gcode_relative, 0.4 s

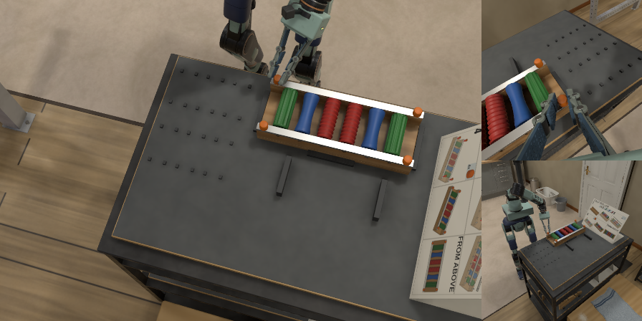R 411 164 109, 69 -17 -71, -23 -97 0, 21. Camera 1131 452 1485, -32 -19 -93, -39 92 -6

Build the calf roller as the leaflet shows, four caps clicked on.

G91 G1 X-0.1 Y0.0 Z-7.6 A0.0 B0.0 C0.0 S8.6
